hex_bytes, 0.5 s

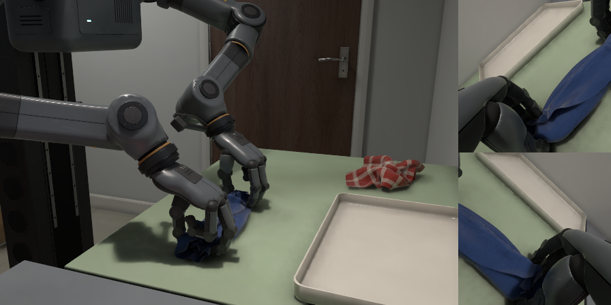R -43 317 628, 0 100 0, 96 0 -28, 43, tips 16 15 124, 26 76 125, 6 72 124, -13 40 67. L 24 315 819, -1 100 -1, -86 0 51, 26, tips 16 -25 124, 26 -71 125, 6 -63 125, -13 -40 66. Base. Camera 333, 0 26 97, 100 0 0

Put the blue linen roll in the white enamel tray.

800800800800800800B7F7FC8488027ED7B38048007A08018008008008028087FA800800800E8380B7B08027FA84180180086E805800800800800800800
